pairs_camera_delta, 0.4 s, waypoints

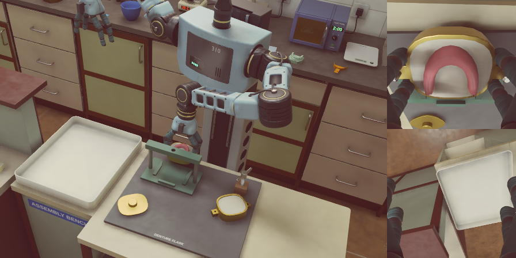R -340 -324 1400, -7 77 63, 80 42 -43, 112, tips 19 -66 131, 19 66 131, -19 66 131, -19 -66 131. L -41 73 1431, -12 86 49, 93 27 -23, 83, tips 20 49 131, 19 -50 132, -19 -50 132, -19 49 132. Base. Camera 1036, 7 -77 -63

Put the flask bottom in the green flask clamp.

R: position x=+0 y=+0 z=+0 rotation rx=+0.0 ry=+0.0 rz=+0.0 | L: position x=-5 y=+9 z=-10 rotation rx=-0.1 ry=-0.1 rz=+0.1 grip=-15 thumb thumb_x=-1 thumb_y=-33 thumb_z=-4 index index_x=+2 index_y=+53 index_z=-11 middle middle_x=+2 middle_y=+51 middle_z=-10 ring ring_x=+2 ring_y=-50 ring_z=-10
